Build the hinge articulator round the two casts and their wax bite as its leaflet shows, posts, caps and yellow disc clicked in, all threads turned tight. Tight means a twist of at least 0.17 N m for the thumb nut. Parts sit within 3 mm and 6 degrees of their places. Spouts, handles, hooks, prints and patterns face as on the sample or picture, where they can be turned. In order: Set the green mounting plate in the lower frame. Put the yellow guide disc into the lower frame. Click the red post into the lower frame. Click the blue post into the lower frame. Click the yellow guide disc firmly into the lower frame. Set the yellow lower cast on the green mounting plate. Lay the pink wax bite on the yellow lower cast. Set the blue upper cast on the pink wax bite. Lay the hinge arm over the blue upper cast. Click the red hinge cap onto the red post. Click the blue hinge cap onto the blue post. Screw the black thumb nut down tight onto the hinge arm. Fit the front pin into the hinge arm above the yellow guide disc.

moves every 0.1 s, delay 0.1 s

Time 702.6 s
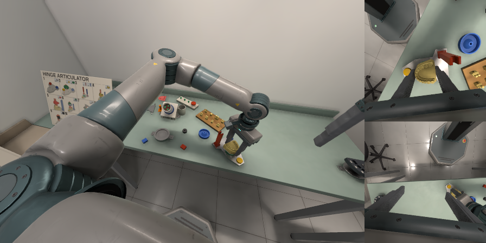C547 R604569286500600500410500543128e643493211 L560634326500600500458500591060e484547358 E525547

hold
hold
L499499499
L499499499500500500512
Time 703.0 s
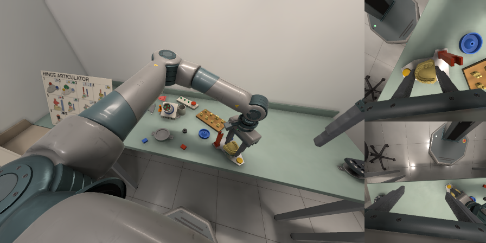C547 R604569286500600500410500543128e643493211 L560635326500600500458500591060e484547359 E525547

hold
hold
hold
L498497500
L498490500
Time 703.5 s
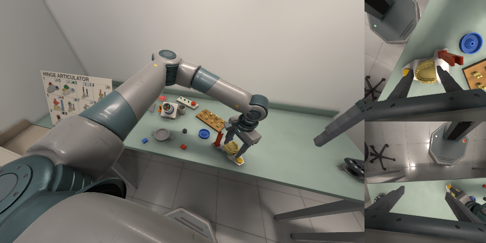C547 R604569286500600500410500543128e643493211 L560634326500600500458500591072e484547358 E525547

L499480500
L499464499
L498449500
L495438504500498500500
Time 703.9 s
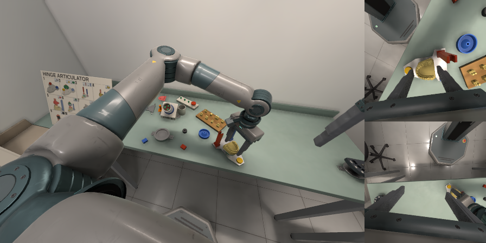C547 R604569286500600500410500543128e643493211 L560625326500600500458500591072e483542358 E525547

L489435510500496500500
L478443523500494500500
L467455535500492500500e458475507
L458470545500490500500e447484510
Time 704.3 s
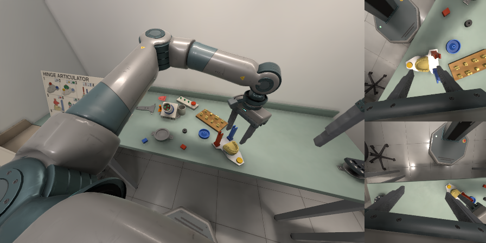C547 R604569286500600500410500543128e643493211 L554607333500600500453500588072e474531360 E525547

L454480550500489500500e446490509
L451488552500488500500
L451493553500487500500
L451496553500486500500
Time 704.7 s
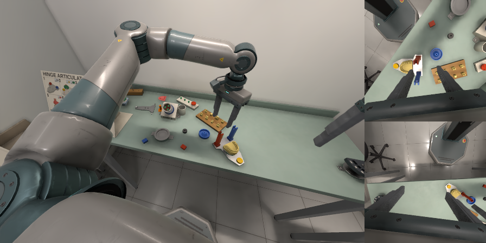C547 R604569286500600500410500543128e644493211 L540602349500600500442500581072e456529362 E525547

L451499553500486500500
L450502554500486501500e452506501
L450504554500485501500e455506499
L450505554500485501500e458507498
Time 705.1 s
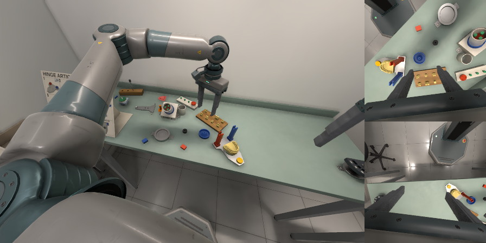C547 R604569286500600500410500543128e644493211 L523602369500600499428501569072e439531363 E525547

L451506553501484500500e460509497
L451507553501484500500e465510497
L451509553501484500500e467510496
L451509553501485500500
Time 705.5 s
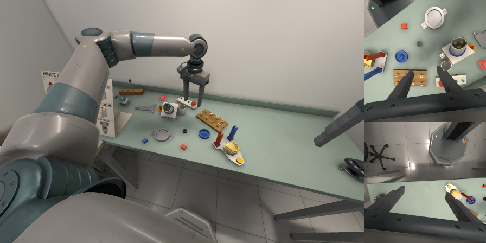C547 R604569285500600500410500543128e644493211 L509604384500600500418501557072e427534362 E525547

L452511553501485500500
L452512553500485500500
L452513553500485501500
L452513553501485501500
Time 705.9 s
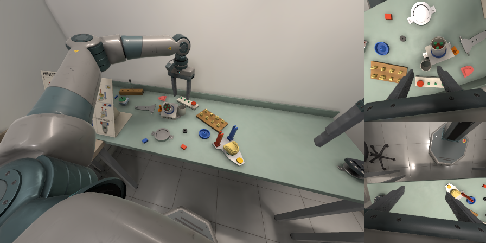C547 R604569286500600500410500543128e644493211 L494608401501600499410501543072e419538361 E525547

L452514552501486501500
L452515552501486500500e496510500
L453516552501487500500
L453518552501488500500
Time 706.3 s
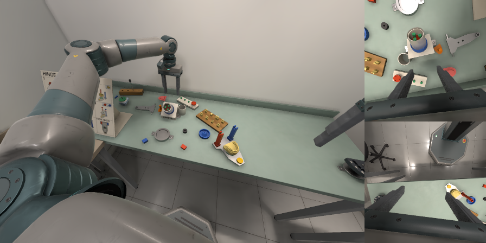C547 R604569285500600500410500543128e644493211 L479613419500600499404501528072e417541360 E525547

L454520550501489500500
L457522547501490501500
L462523541501492501500
L474523529501494501500
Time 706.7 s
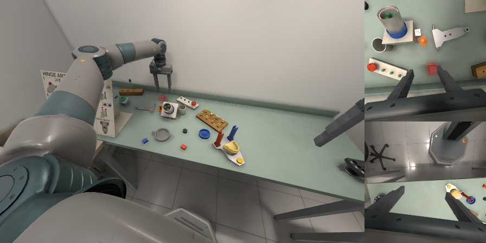C547 R604569285500600500410500543128e644493211 L463621436500600499401501515072e421546362 E525547

L485520516
L495513507
hold
hold
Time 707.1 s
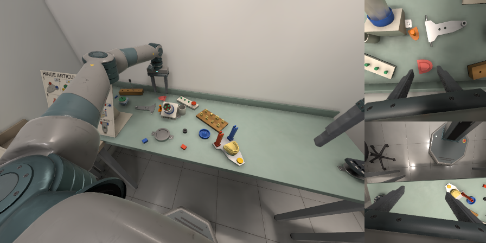C547 R604569285500600500410500543128e644493211 L461626439500600499401500513072e424550363 E525547

L500500499501500500500
hold
hold
hold
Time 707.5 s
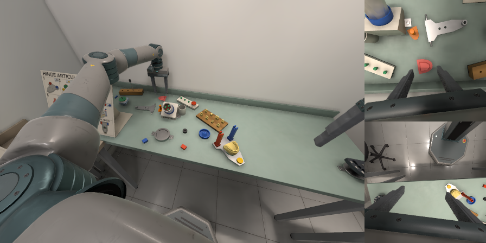C547 R604569285500600500410500543128e644493211 L461626439500600500401500513072e423550363 E525547

L500507498
L500516498
L499528498
L499534499500501500500
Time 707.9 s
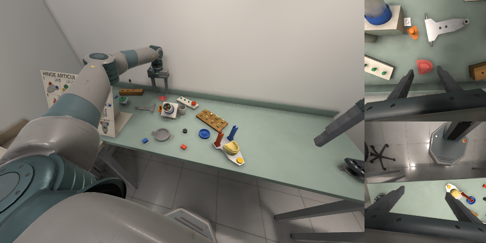C547 R604569285500600500410500543128e644493211 L461631439500600500401500513072e423552363 E525547

L500531499
L500523499
L500512499
hold
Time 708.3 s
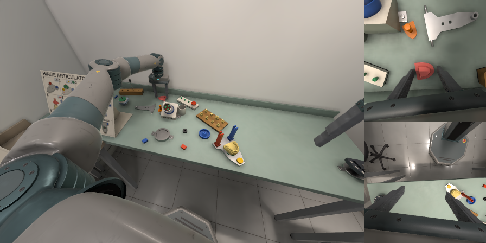C547 R604569285500600500410500543128e644493210 L461640439500600500401500514072e424557363 E525547

L500501498
hold
L500499498500500500496
hold
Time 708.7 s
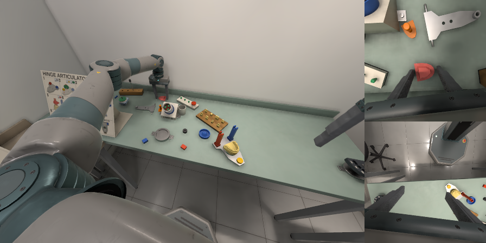C547 R604569285500600500410500543128e644493211 L461640439500600500401500514069e424557363 E525547

L500499499500500500496
hold
L500499499500500500496
hold
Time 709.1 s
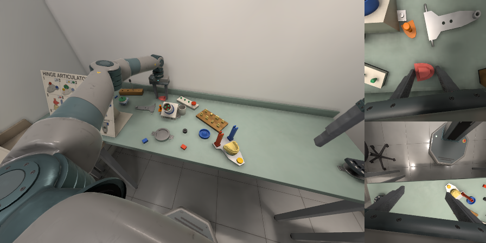C547 R604569285500600500410500543128e644493211 L461640439500600500401500514061e425557363 E525547

L500498498501500500496
hold
L500498499500500500496
hold
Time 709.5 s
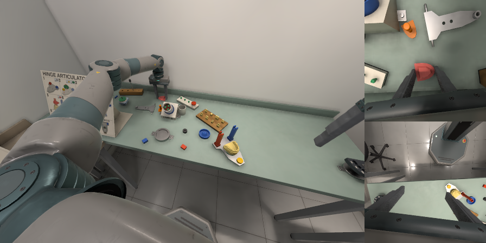C547 R604569285500600500410500543128e644493211 L461640439500600500401500514058e424557363 E525547

L500499499
hold
hold
hold
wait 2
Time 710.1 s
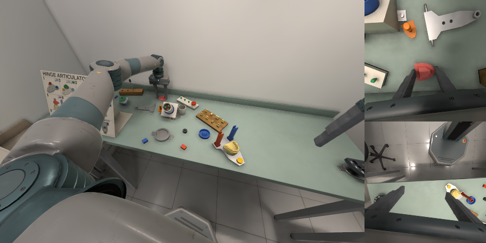C547 R604569285500600500410500543128e644493211 L461640439500600500401500514057e425557363 E525547

L501498498
hold
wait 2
L500490498501499500500
L502480496501498500500
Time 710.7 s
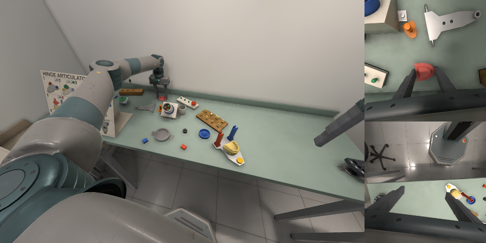C547 R604569285500600500410500543128e644493211 L461640439500600500401500514057e424557363 E525547

L511467487500493500500
L523460477500488500500e492475498
L535457466500483500500e492472498
L543460459500480500500e495474498
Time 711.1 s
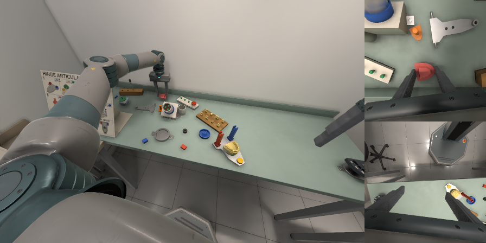C547 R604569285500600500410500543128e644493211 L465631435500600501400500506057e420550362 E525547

L548465454499477499500e500477499
L550468452499475499500
L551471451499474499500
L552474449499473499500
